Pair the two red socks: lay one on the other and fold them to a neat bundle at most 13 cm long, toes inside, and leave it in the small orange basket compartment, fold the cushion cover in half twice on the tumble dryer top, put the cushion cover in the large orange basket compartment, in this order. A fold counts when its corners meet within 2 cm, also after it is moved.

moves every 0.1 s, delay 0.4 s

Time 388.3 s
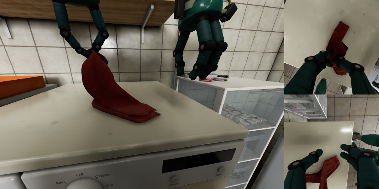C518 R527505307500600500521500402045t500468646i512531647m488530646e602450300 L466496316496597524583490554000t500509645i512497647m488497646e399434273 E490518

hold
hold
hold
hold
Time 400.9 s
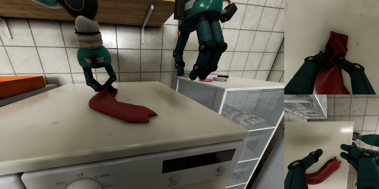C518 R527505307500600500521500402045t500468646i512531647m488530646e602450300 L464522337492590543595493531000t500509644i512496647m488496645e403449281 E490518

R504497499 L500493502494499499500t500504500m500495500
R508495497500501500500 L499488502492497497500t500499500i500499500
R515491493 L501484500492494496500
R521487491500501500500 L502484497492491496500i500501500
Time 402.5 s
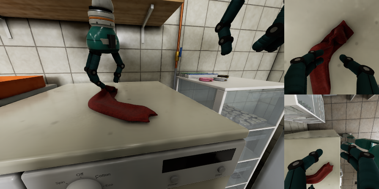C518 R548492299500600500518500402045t500468646i512531647m488530646e620444281 L474515329490597521559489580040t500529645i512472647m488472646e412443284 E490518

L511500489500483498500
L510500489500483498500
L510500489500482498500
L510500489500482497500
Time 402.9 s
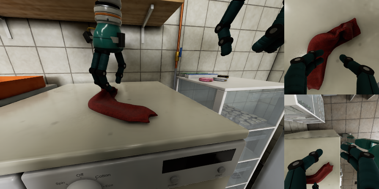C518 R547492300500600500518500402045t500468646i512531647m488530646e620444281 L479515324489598518535487593040t500529645i512472647m488472646e416442285 E490518

L511500489499482497500
L511500490499482498500
L511499490500482498500
L510499489500482498500e509493500
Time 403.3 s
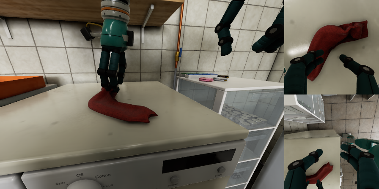C518 R547492300500600500518500402045t500468646i512531647m488530646e620444281 L483515319488598515508486599040t500529645i512472647m488472646e420442286 E490518

L510500489500482498500e507494500
L510500489500482497500
L511499490500483497500
L511500489499483498500
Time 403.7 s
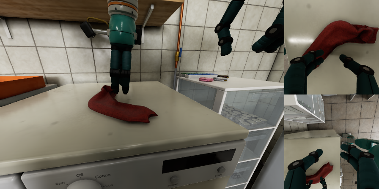C518 R547492300500600500518500402045t500468646i512531647m488530646e620444281 L488514314488599511480486597040t500529645i512472647m488472646e424440287 E490518

L511500489499482498500
L510500490500482498500
L510500489500482498500
L510500489500482497500
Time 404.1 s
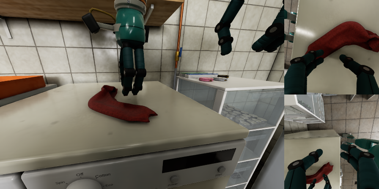C518 R547492300500600500518500402045t500468646i512531647m488530646e620444281 L493514309489599508455488588040t500529645i512472647m488472646e427439288 E490518

L510499489500482497500
L511499489500482498500
L511500489500483498500
L509500490500484498500
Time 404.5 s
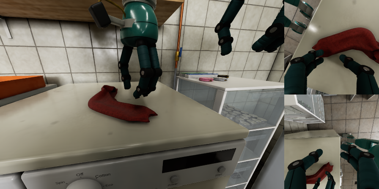C518 R547492300500600500518500402045t500468646i512531647m488530646e620444281 L497514304491599506432489572040t500529645i512472647m488472646e430438288 E490518

L507500493500487498500
L505500495499492498500
L502500497499496499500
hold
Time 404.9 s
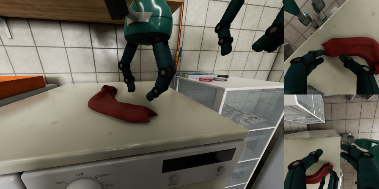C518 R547492300500600500518500402045t500468646i512531647m488530646e620444281 L502514299493600504415492552040t500529645i512472647m488472646e433437288 E490518

L500500500
hold
L500501500
L500506500
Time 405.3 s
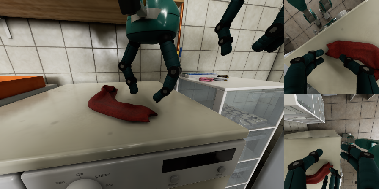C518 R547492300500600500518500402045t500468646i512531647m488530646e620444281 L503514298494600503411493545040t500529645i512472647m488472646e433437288 E490518

L499512499
L499519498
L499524498
L499522498
L499517499
L500510499
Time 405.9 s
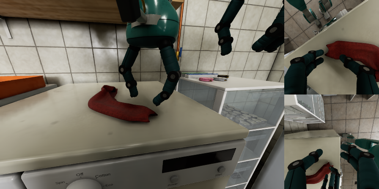C518 R547492300500600500518500402045t500468646i512531647m488530646e620444281 L503517298494600503411493545040t500529645i512472647m488472646e434439289 E490518

L500506500
hold
hold
hold
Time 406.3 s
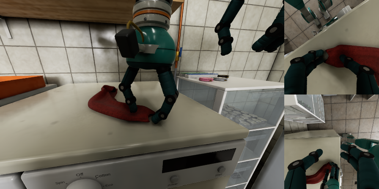C518 R547492300500600500518500402045t500468646i512531647m488530646e620444281 L502526297494600503411493545040t500529645i512472647m488472646e434443290 E490518

hold
L498502501t500495500i500504500m500504500
L497502501
L496502502t500495500m500504500
L496502502t500495500i500504500m500504500
L496502502t500495500i500504500m500504500
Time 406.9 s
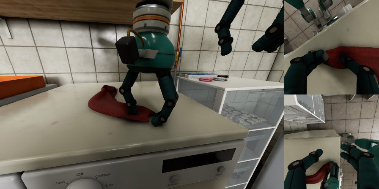C518 R547492300500600500518500402045t500468646i512531647m488530646e620444281 L502527297494600503411494545039t500528645i512472646m488473646e434444290 E490518

L495502502t500496500i500504500m500504500
L495502502t500496500i500504500m500504500
L496502502t500496500i500504500m500504500
L496502502t500497501i500504501m500504501
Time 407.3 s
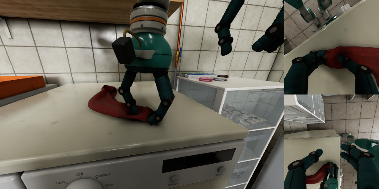C518 R547492300500600500518500402045t500468646i512531647m488530646e620444281 L501527298494600503411493545028t500522645i512477646m488478646e433444290 E490518

L496502502t500497501i500504500m500504500
L496502502t500497501i500504500m500504500
L496502502t500497501i500505500m500505500
L497502501t500497501i500505500m500505500
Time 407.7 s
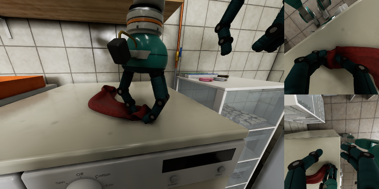C518 R547492300500600500518500402045t500468646i512531647m488530646e620444281 L499527299494600503411493545017t500516645i512481646m488482646e432444290 E490518

Lt500497501i500505500m500505500e500496499
Lt500497501i500505500m500506500
L500502500t500496501i500505500m500506500
L499500500499501498500t500501500i500506500m500506500
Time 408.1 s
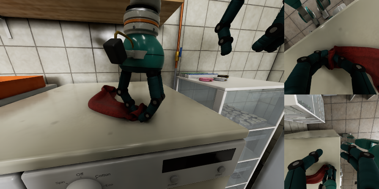C518 R547492300500600500518500402045t500468646i512531647m488530646e620444281 L498526299494600503411493545007t500511645i512486647m488486647e430444290 E490518

L498497501498502495500i500506499m500507499
L495491502496503492500i500507499m500508499
L493484504494505490500i500507499m500508499
L489480506493507488500m500507499
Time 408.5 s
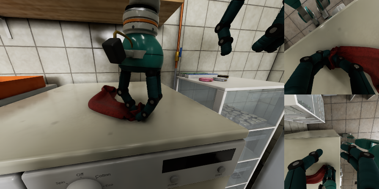C518 R547492300500600500518500402045t500468646i512531647m488530646e620444281 L498526299495600503411494546002t500509646i512490647m488490648e430442289 E490518

L485480508493508488500t500494498i500505498m500506497
L481481510493508489500t500482492i500512494m500514493
L478483512492508489500t500473485i500520489m500521488
L475487514492508490500t500470482i500522487m500523486
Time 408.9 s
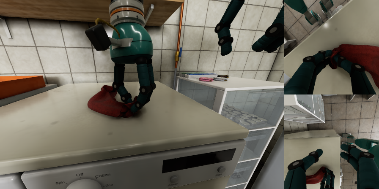C518 R547492300500600500518500402045t500468646i512531647m488530646e620444281 L495520301509599494415511552001t500513646i512495648m488495648e418444287 E490518

L474490515493508491500
L476494518493508491500
L478498522493508492500t500472484
L480502524493508492500
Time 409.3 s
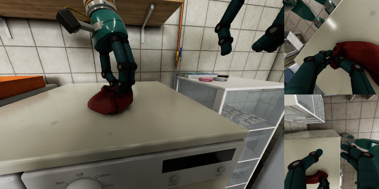C518 R547492300500600500518500402045t500468646i512531647m488530646e620444281 L486513306524595481425531559000t500510645i512496647m488496647e405449282 E490518

L483506526493508493500
L485511525493508494500
L486514524494509495500
L488517520497509497500
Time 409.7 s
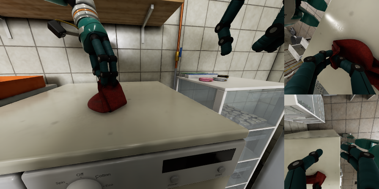C518 R547492300500600500518500402045t500468646i512531647m488530646e620444281 L476511314533589467438547563000t500510645i512496647m488496647e402456282 E490518

L491519516499509499500
L494516510500507500500
L497511505500504500500
L499505502500502500500
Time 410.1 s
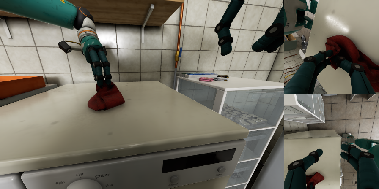C518 R547492300500600500518500402045t500468646i512531647m488530646e620444281 L470517324534582455450557565000t500510645i512496647m488496647e410464287 E490518

hold
hold
Lt500473484i500521488m500522487
Lt500483490i500511493m500512492
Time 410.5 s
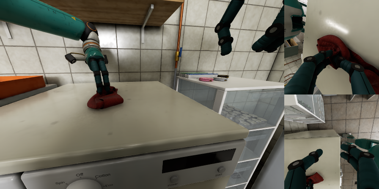C518 R547492300500600500518500402045t500468646i512531647m488530646e620444281 L468522327531582451455558568000t500510645i512496647m488496647e415467289 E490518

Lt500503498i500491499m500492498
Lt500518501i500480500m500478500
Lt500521501i500476500m500477500
Lt500519502i500480501m500479501
Lt500508500i500490500m500491500
Lt500502500i500497500
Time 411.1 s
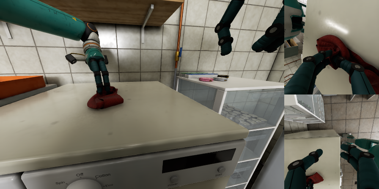C518 R547492300500600500518500402045t500468646i512531647m488530646e620444281 L468522327531582452455558569000t500510644i512493646m488493646e415467289 E490518

Lt500499500
L499498502502500501500
L497496504503500502500
L496493507505501503500
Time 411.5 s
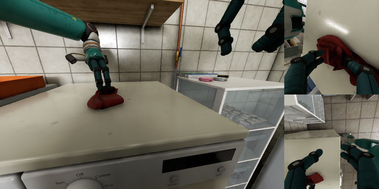C518 R547492300500600500518500402045t500468646i512531647m488530646e620444281 L468522327531582452455558569042t500530645i512471646m488471647e415467289 E490518

L495491509508501504500
L496490511510503505500
L497491510511505506500
L499493510513507506500
